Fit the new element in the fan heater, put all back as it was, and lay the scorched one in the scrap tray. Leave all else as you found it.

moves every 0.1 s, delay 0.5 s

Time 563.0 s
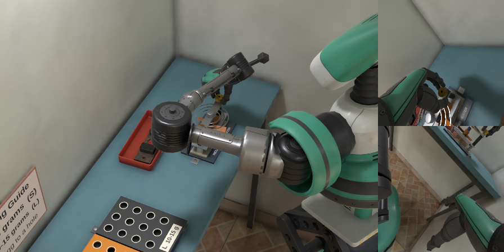C545 R615854578500600500401500517096t515488623i521606624m504606625r488607622l472604602e711784539 L522798588500600501565500424026t515474624i524433625m506433625r490460566l479460559e488740496

L500500499t503484495i499507498m499507497r500500497
Lt503483494i499508497m499508496l501500497
L500500500500506500500t503483495i499509498m499509497r500500497l501500497
L499499500500517500500i498509497r500500497
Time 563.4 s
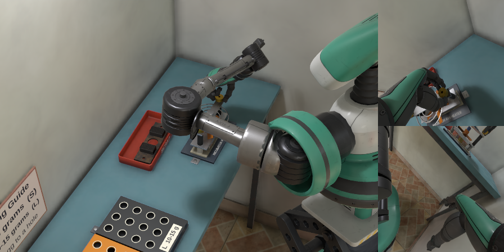C545 R615855578500600500401500517096t515488623i521606624m504606625r488607622l472604602e711784539 L522797588500600501592500462021t514471625i524436625m507436626r490460566l478461559e494741510

L499498500500531500500r500500497l500500498e488495474
L499499500500544500500m500507497r500500497l500500498
L500499500500551500500
L500499500500554500500t501482494r500499497l500499498e488501459
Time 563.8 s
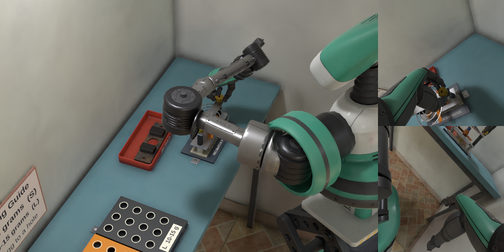C545 R615855578500600500401500517096t515488623i521606624m504606625r488607622l472604602e711784539 L522798588500600500593500463018t514469624i524436625m506436625r490460564l479461557e494741511

L500499500501552499500
L500499500501547499500e496497477
L500499500501543499500t500483495i499510497r500499498l500499499
L501499501500542500500
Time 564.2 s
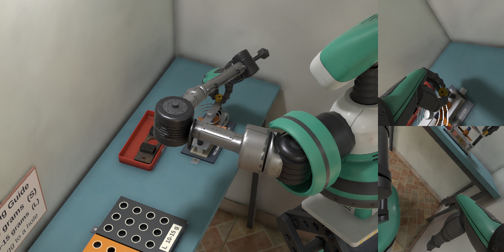C545 R615854578500600500401500517096t515488623i521606624m504606625r488607622l472604602e711784539 L522798588499600499562500422018t516470624i523436625m506438625r490460560l479461554e490740500

L501499500500542500500
L501499500500544500500r499499499l500499499e502520514
L501499500500549500500
L501499500500553499500
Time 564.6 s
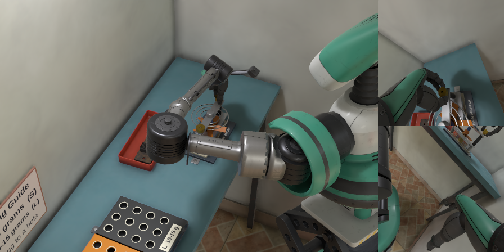C545 R615854578500600500401500517096t515488623i521606624m504606625r488607622l472604602e711784539 L522798588499600500501500400018t516469624i523435625m506437625r490459558l479460553e486740487

L501499500500555499500
L501499500500555500500
L501499499500555500500e523499549
L501499499500551500500t500490497i499506498m500504498r500499500
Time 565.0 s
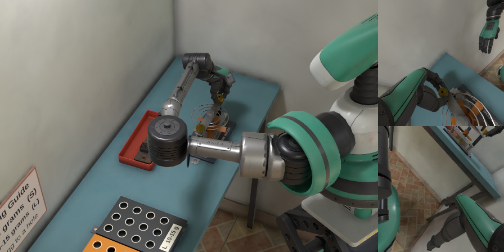C545 R615854578500600500401500517096t515488623i521606624m504606625r488607622l472604602e711784539 L522798588499600500434499425018t515470624i523436625m506437625r490458556l478458551e486745489

L501499499500541501500t500498500i500501500m500501500r500499500e521492534
L501499499500523501500t500501500i500499500m500499500r500501500
L500499499500498501500t500501500i500498500m500498500r500501500
L500499499499476501500t500501499i500497500m500497500
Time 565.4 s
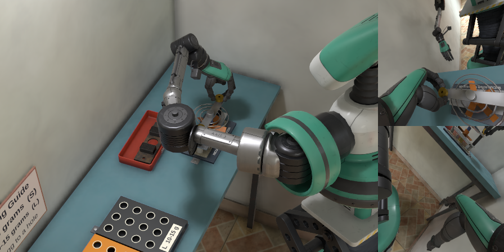C545 R615855578500600500401500517096t515488623i521606624m504606625r488607622l472604602e711784539 L521798588500600501400500496018t515470624i523436625m506437625r490458556l478458551e492751506

L499500499500459501500m500497500
L499500499500449501500i500499500e475499455
L500500499500445500500i500501500
L500500499501445500500t500501500i500501500m500499500r500501502l500501502
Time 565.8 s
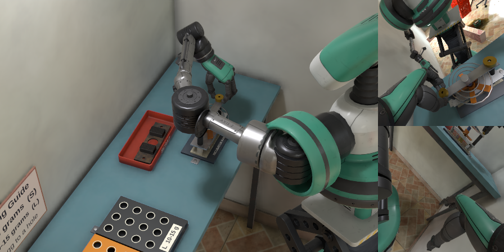C545 R615855578500600500401500517096t515488623i521606624m504606625r488607622l472604602e711784539 L522798588501600501410500543020t515472625i523436625m506437625r490458556l478458551e500749520

L500500499501446500500l500502504e487489457
L500499500501448500500
L500499500501453500500i500499500r500499504l501501504
L501500500501457500500r500500504l501501504
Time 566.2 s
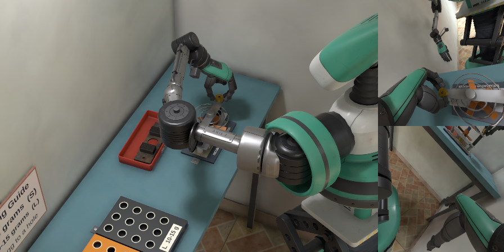C545 R615855578500600500401500517096t515488623i521606624m504606625r488607622l472604602e711784539 L522798588499600500402499481024t515473624i523433625m506434625r490458556l478458551e492749507

L501499500501458500500l501501502
L501500499501457500500r500500503l500500502e500505501
L500500499500455500500r500500502l500500502e501513509
L500500500500451500500r500500502
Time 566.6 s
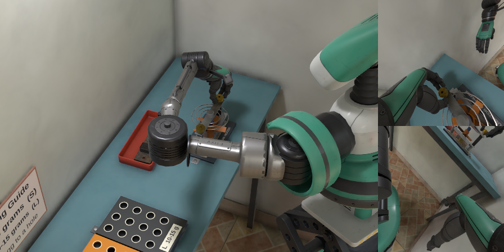C545 R615854578500600500401500517096t515488623i521606624m504606625r488607622l472604602e711784539 L522798588499600500444499417025t515474624i523434625m506433625r490459558l478460554e486745490

L500499501500447500500m501500500r500500502l501500501
L501500501500445500500r500500502
L501499501500447501500t500497500i500502500m500503500e516495546
L500500500499457501500t500496500i500504500m500505500
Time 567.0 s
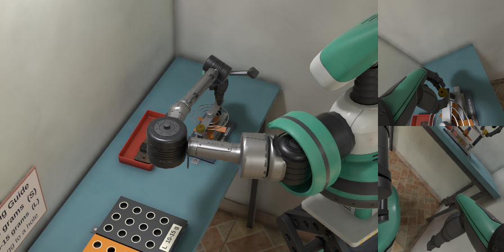C545 R615855578500600500401500517096t515488623i521606624m504606625r488607622l472604602e711784539 L522798587499600500505500400026t515474624i523433625m506433625r490459563l478461558e486743486

L500499499499473501500
L500500499499497500500t500501500i500504500m500505500e502498504
L500500500499520500500t501497499i500501499m500502499e492495484
L500500499499538500500t502490498i499504499m500504498r500500498l500500499
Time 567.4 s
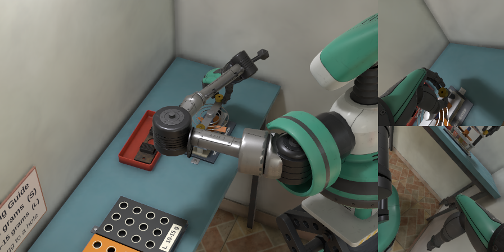C545 R615855578500600500401500517096t515488623i521606624m504606625r488607622l472604602e711784539 L522797588501600501574500433026t515474624i523433625m507433625r490459565l479461559e489746499

L501500499500549500500t502483495i499506498m500505497r500500497l500500497
L501500499500554500500t501483495i499508498m500506497l501500497e487499457
L501500499500554500500m500507497r500500497
L500500500500550499500t500485496i499509498r500500497l501499498e495497474
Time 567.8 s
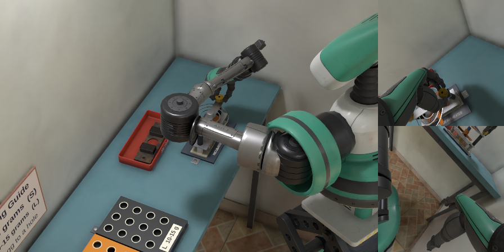C545 R615855578500600500401500517096t515488623i521606624m504606625r488607622l472604602e711784539 L522797588500600501588501453021t515473624i524436625m506437626r490459566l479461559e493745509

L500500500500546499500m500508497l500500498
L501500500500544499500r500500497l500500498
L501500500500543500500l500500498
L500500500501544500500e502505512
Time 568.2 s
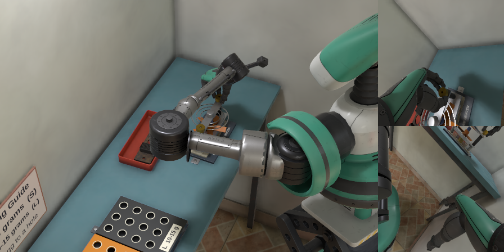C545 R615854578500600500401500517096t515488623i521606624m504606625r488607622l472604602e711784539 L522797588499600500534500406018t516469624i524435625m506437625r490460563l479461557e487744493

L500500500500546500500r500499498l500499498
L501500500500547500500e506507527
L501500499500550500500
L500500499500553500500r499499499l500499499
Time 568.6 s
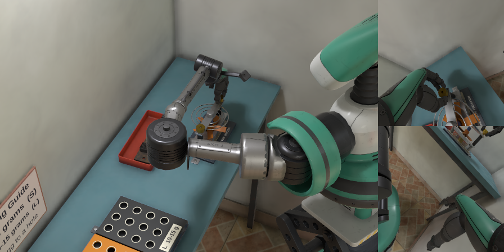C545 R615854578500600500401500517096t515488623i521606624m504606625r488607622l472604602e711784539 L522798588499600500474500403018t515470624i524436625m506437625r490460560l479460555e486744486

L500500500500555500500e521503548
L501500500500554500500t501487496i499507498m499506498r500499499
L501500499500545500500t500494499i499503499m500503499
L500500499499533501500t499500500i500499500m500499500r501501501l500501501
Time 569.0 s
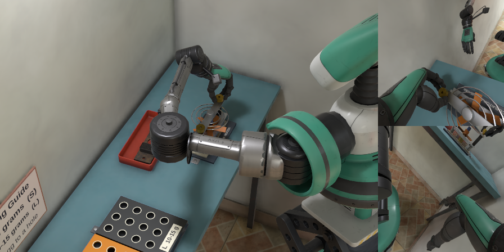C545 R615855578500600500401500517096t515488623i521606624m504606625r488607622l472604602e711784539 L522798588499600501414499448018t515470624i524436625m507437625r490459557l479459552e487747494

L500499500499511501500t500501500i500498500m501498500r500501501e507496510
L500500500500487501500t500501500i500498500m500497500
L499500499500466501500t500501500i500498500m500497500
L499500499500453501500i500498500m500498500e476500459
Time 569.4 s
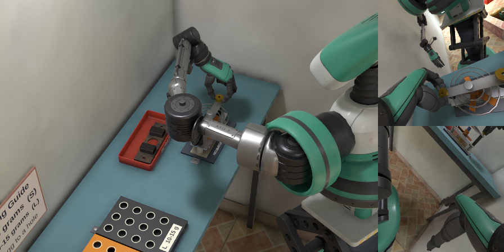C545 R615854578500600500401500517096t515488623i521606624m504606625r488607622l472604602e711784539 L522798588500600501403500525018t515471624i524437625m506438625r490458557l478459551e496749513

L500500499500447500500t500500499
L500499499501445500500
L500499499501445500500r500500502l501500502e484491454
L500499500501447500500m500499500r500502503l501502503
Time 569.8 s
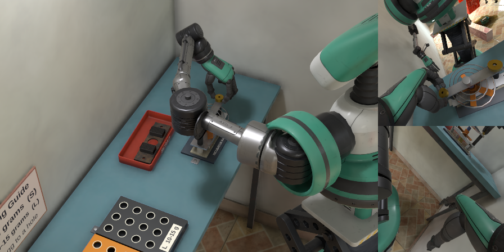C545 R615855578500600500401500517096t515488623i521606624m504606625r488607622l472604602e711784539 L522798588500600501404500528023t514473625i524435625m507435625r490459558l478460552e499749518

L500499500501451500500t501500501r500501506l501502503
L501499500502455500500l501502503
L501499500502457500500l500500502
L501500500501458500500r500500502l500500502
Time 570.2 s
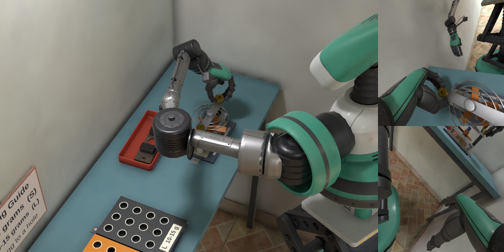C545 R615855578500600500401500517096t515488623i521606624m504606625r488607622l472604602e711784539 L522798588499600499412499452025t514473624i524433625m507434625r490459558l478460552e489749500

L501500500500458500500r500500502e500509505
L500499500500455500500l500500502
L500500500500450500500
L500499501500446500500
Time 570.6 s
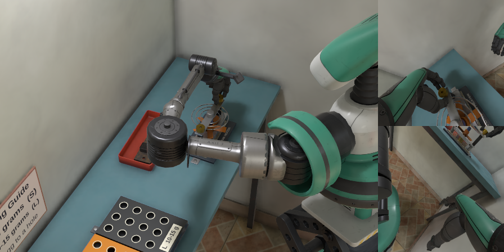C545 R615854578500600500401500517096t515488623i521606624m504606625r488607622l472604602e711784539 L522798588499600500465500406025t515473624i524433625m507433625r490460563l479462556e486743487

L500499501500445500500e515500546
L500499500500451501500t500494500i500505500m500504500r500500501e516495542
L501500500499462501500
L501500499499476501500i500505500m500504500
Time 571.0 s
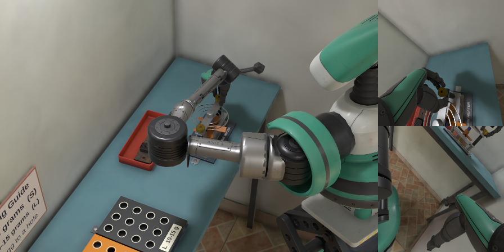C545 R615855578500600500401500517096t515488623i521606624m504606625r488607622l472604602e711784539 L522798588500600500530500405025t515473625i524433625m507432625r490460565l478462558e486745489

L500500499499489500500t501496499i499502500m500501500
Lt502489497i499505498m499504498r500499498l501499499
Lt503483494i498508497m499507497r500500497l501499497
Lt503482494i498509497
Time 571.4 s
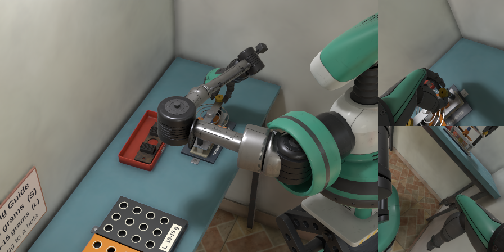C545 R615854578500600500401500517096t515488623i521606624m504606625r488607622l472604602e711784539 L522797588500600501587501451022t515472625i524435626m507434625r490460566l478462559e491744505

Lt503482494i498510497m500507497r500500497
Lm500507498r500500497l500500498
L499500499l500500498
Lr500500497l500499498
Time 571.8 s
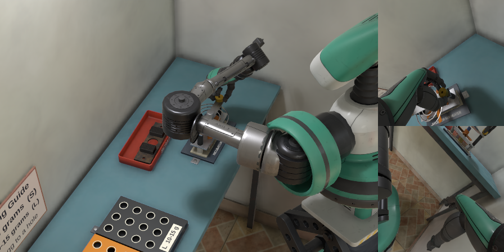C545 R615855578500600500401500517096t515488623i521606624m504606625r488607622l472604602e711784539 L522797588500600501594500465019t514470625i524436626m506436625r490460565l479461559e494745511

hold
Lr500500497l500499498
hold
L499500500500502500500
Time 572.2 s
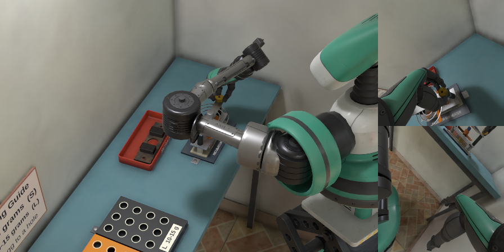C545 R615854578500600500401500517096t515488623i521606624m504606625r488607622l472604602e711784539 L522798588500600500593500464018t515469624i524436625m506436624r490460562l479460556e494745511

L499499500500511500500r499499498l500499498
L499499500500522500500e491495482
L499499500500535500500
L499499500500546500500t500482494i498510497m500505498r500498499
L499499500500551500500e486499457
L500500500500551500500
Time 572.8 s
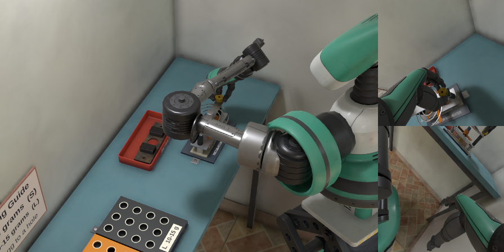C545 R615855578500600500401500517096t515488623i521606624m504606625r488607622l472604602e711784539 L522798588500600500593500463018t515469624i524436625m506437625r491460558l479459553e494745510

L500500500501550499500
L500499500501548499500
L500499500501546499500e499501491
L500500501500546499500
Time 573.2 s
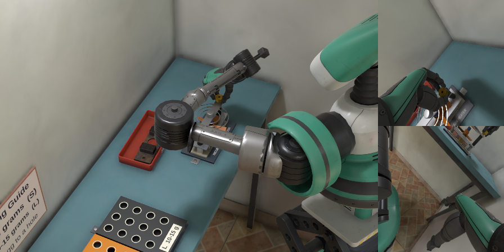C545 R615854578500600500401500517096t515488623i521606624m504606625r488607622l472604602e711784539 L522798588499600500565500424017t516469624i524436625m506437625r490459556l478458551e489744499

L500499501500546500500t499483495r500499500
L500499500501546500500
L500500500500547499500
L500500501500549499500e509508535
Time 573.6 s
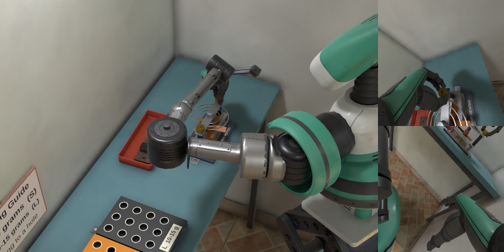C545 R615854578500600500401500517096t515488623i521606624m504606625r488607622l472604602e711784539 L522798588499600500497500400017t516469624i524436625m506437625r490458556l478458551e486744486

L501499501500551500500
L501499500500552500500
L501499500500548500500t500490497i499506498m500504498e521499543
L501499500500538500500t500498500i500501500m500501500
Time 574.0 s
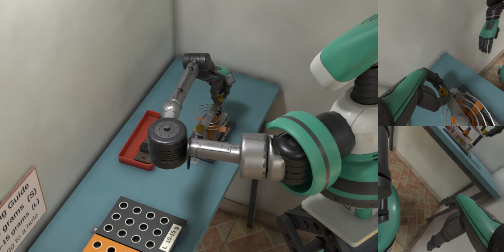C545 R615855578500600500401500517096t515488623i521606624m504606625r488607622l472604602e711784539 L522798588498600500434499425017t515469624i524436625m506437625r490457556l478458551e486747490

L501499500500521501500t500501500i500499500m500499500
L501500499500497501500t500501500i500498500m500498500
L500500499500476501500t500501499i500497500m500497500
L499500499500459501500t500501499i500497500m500497500e480499463
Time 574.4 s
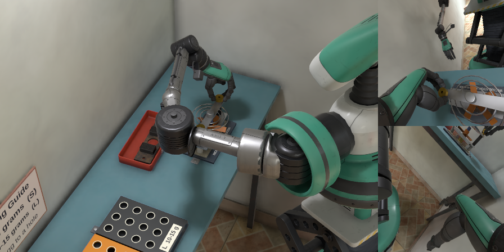C545 R615854578500600500401500517096t515488623i521606624m504606625r488607622l472604602e711784539 L521798588500600501401500490018t514469624i524436625m506436625r490457556l478458551e492751506

L499500500500449501500m500499500
L500499500500445500500
L500499499501446500500t500501500r500501502l500501501e487490457
L500499499501449500500i500501500m501500500r500500504l501502505
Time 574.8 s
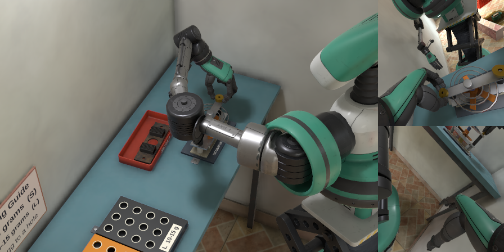C545 R615855578500600500401500517096t515488623i521606624m504606625r488607622l472604602e711784539 L522798588500600501402500520022t515472625i524435625m505436625r490457556l478458551e496750514

L501499500501452500500m501499500r500501504l500501504
L501500500501455500500r500503505l500501503
L501500500501456500500r500503504l500500502e498497491
L501500500501455500500e500510502
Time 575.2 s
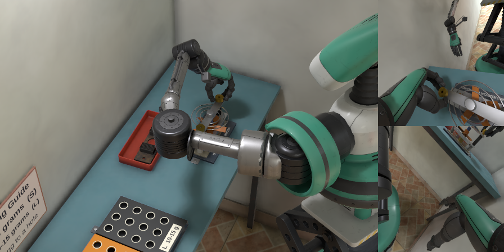C545 R615854578500600500401500517096t515488623i521606624m504606625r488607622l472604602e711784539 L521798588499600500412499452025t514473624i524432625m505433625r490457556l478458551e488750497

L500499501501451500500r500500502l500500502
L500499501501448500500t501500500r500500502
L500499501500446500500l500500502
L501499500500449500500t501496500i500505500m500504500r500500502l501501503
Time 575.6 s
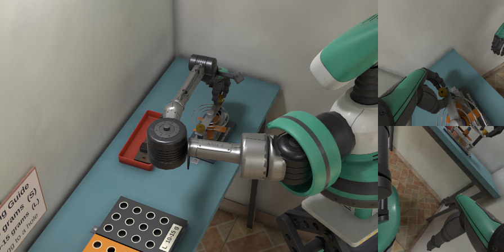C545 R615855578500600500401500517096t515488623i521606624m504606625r488607622l472604602e711784539 L522798588499600500466499406026t514474624i524433625m506433625r490458561l478460555e486744486

L501499500500459501500
L500500500499477501500t500496500i500506500m500504500
L500500500499502501500t500501500i499501500m500504500e501497501
L500500499499524500500t501494499i499503499m500502499l500500499e493495481
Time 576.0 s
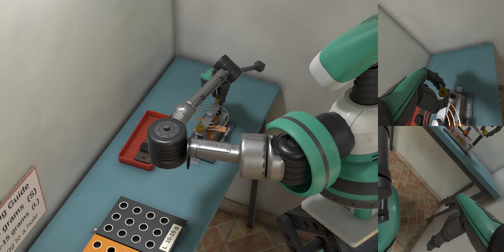C545 R615854578500600500401500517096t515488623i521606624m504606625r488607622l472604602e711784539 L522798588500600501536501407026t514474624i524433625m506433625r490460564l478460557e487747491

L499501499499541500500t501487497i499506498m500504498r500500498l500500498
L500501499499551500500t501481494i499509497m499506497r500500497l501500497
L500500499500553500500e492498465
L500500500500552499500t501483495i498511497m500507498r500500497l501499497e495494475
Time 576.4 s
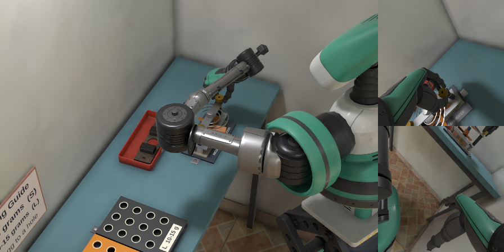C545 R615855578500600500401500517096t515488623i521606624m504606625r488607622l472604602e711784539 L522797588500600501581501442021t515473625i524437626m506436625r490460566l479461560e491749504

L500500500500548499500r500500497
L500500500500545499500l500500498
L500500500500545499500r500500497l500500498
L500500500500546500500
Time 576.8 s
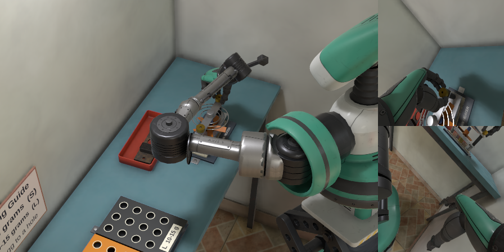C545 R615854578500600500401500517096t515488623i521606624m504606625r488607622l472604602e711784539 L522798588499600500540500408018t515471624i524437626m506437624r490460565l479461558e487748492

L500500499500547500500r500500497l500499498e505507523
L500500499500551500500
L500500499500554500500
L500500499500555500500r499499499l500499498e518503546
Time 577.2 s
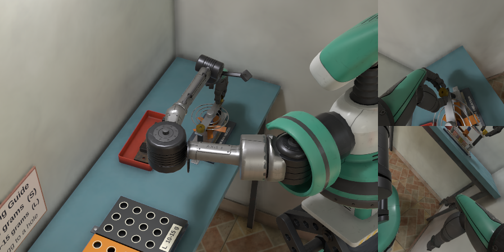C545 R615854578500600500401500517096t515488623i521606624m504606625r488607622l472604602e711784539 L522798588499600500469500405018t515470624i524437626m506437625r491460561l479460555e486747486

L501500499500551500500t501490497i499507498m500504498r500499499l500500499
L500500499500540500500t500498500i500501500m500501500r500500501l500500501
L500500499500523500500t500501500i500499500m500499500r500501501
L500500499500498501500t500501500i500498500m500498500l500500501
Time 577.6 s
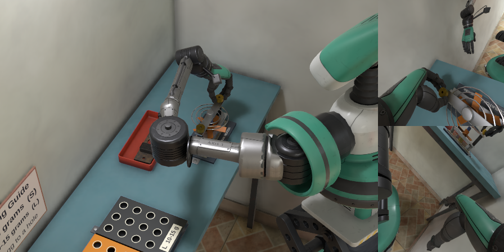C545 R615855578500600500401500517096t515488623i521606624m504606625r488607622l472604602e711784539 L522798588499600500414499448018t515470624i524437626m507437625r491461558l479460553e488751496

L499500499499476501500t500501500i500497500m500497500e488498480
L499500499500459501500t500501500i500497500m500497500
L500499500500449500500
L500499499501445500500m500499500e482495452
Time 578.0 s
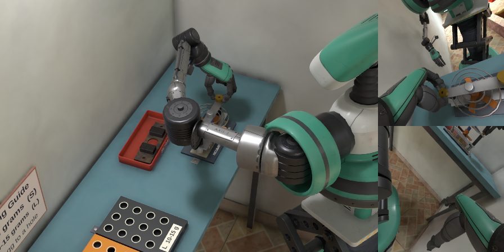C545 R615855578500600500401500517096t515488623i521606624m504606625r488607622l472604602e711784539 L522798588501600501402500518019t515471624i524437626m507438625r491460557l479459552e496752514

L500499499501445500500i500499500
L501499500501449499500i500499500r500500501l501500501
L501499500501453499500i500498500
L500499500501455500500i500499500
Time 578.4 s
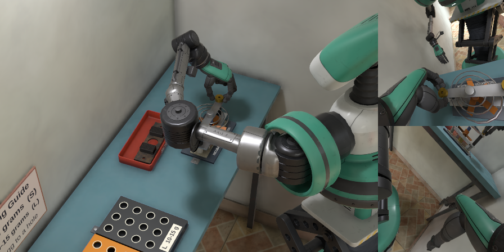C545 R615855578500600500401500517096t515488623i521606624m504606625r488607622l472604602e711784539 L522798588499600500400499491024t514473625i524434626m507434625r490461558l478460553e492752507

L501499500501456500500r500500502l500501501
L502500500501454500500l500500502e501509503
L501500500500449500500t501500500i500501500r500499504l500501502
L500500501500446500500
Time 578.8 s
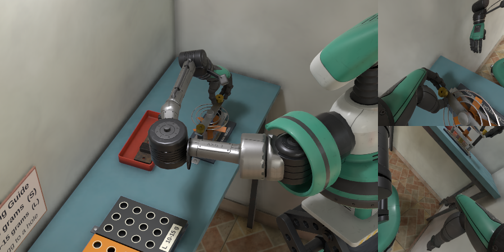C545 R615854578500600500401500517096t515488623i521606624m504606625r488607622l472604602e711784539 L522798588499600500437499423026t514474625i524432626m507433625r490461559l478460553e487749490

L500499501500445501500r500499503l500500502
L500499501500450501500t500494500i500507499r500500503l500500504
L500499500500461501500
L500500499499474501500t500497500i500507500
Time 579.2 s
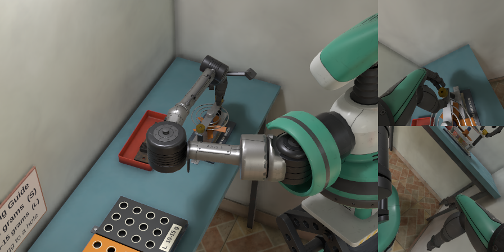C545 R615854578500600500401500517096t515488623i521606624m504606625r488607622l472604602e711784539 L522798587499600500499500400026t514474625i524431626m507433625r490461561l479460555e486748486

L500500500499487500500t501497499i499501500m500501500
Lt502491497i499504498m500504498r500499499l500500499
Lt502484495i498507497m499507498r500500497l501500497
L499500499t502482494i498508497m499507497
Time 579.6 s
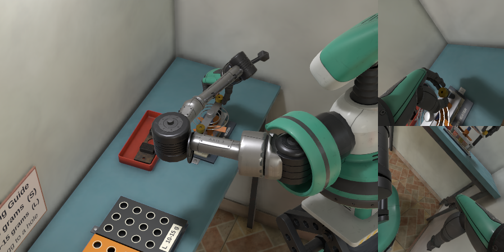C545 R615854578500600500401500517096t515488623i521606624m504606625r488607622l472604602e711784539 L522798588500600501570501428025t515473625i524433626m507433625r490460564l478460557e489751500

L499500499500505500500t502483495r500500497
L499499499500516500500i499509498r500500497l501500498e493495485
L498499499500530500500t501484495m500506498l500500498
L499500499500543500500r500500497l500500498
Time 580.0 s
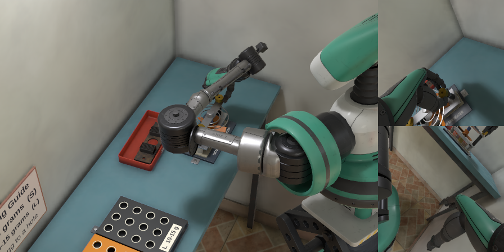C545 R615855578500600500401500517096t515488623i521606624m504606625r488607622l472604602e711784539 L522797588500600501585501447021t515471625i524437626m507433625r490460566l478461560e492752506

L499500499500551500500r500500497l500500498e489497461
L499500499500554500500
L499500500500553500500t499484495i498509497r499499498l500499498e495495475
L499500500501549499500
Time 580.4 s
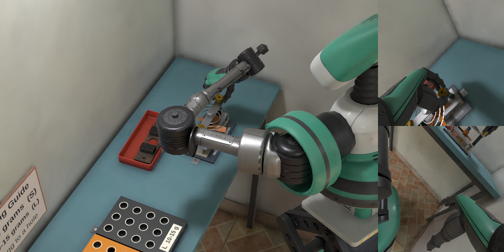C545 R615855578500600500401500517096t515488623i521606624m504606625r488607622l472604602e711784539 L522798588500600500579500438018t516469624i523437625m506435624r490460562l479460557e491751503

L499499500501547499500
L499499500500547500500r500499499l500499498
L499500501500548500500e503505517
L499500501500550499500
